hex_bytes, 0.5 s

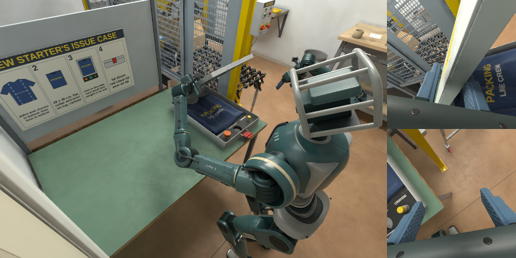R 555 652 1034, -12 92 38, 95 0 30, 85. L 37 585 945, 43 30 85, 51 70 -50, 33. Base. Camera 907, 1 70 71, 100 -2 0

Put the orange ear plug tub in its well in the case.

8238F575678D7EC9043A17D3B1A7F5863861A30B40800800800
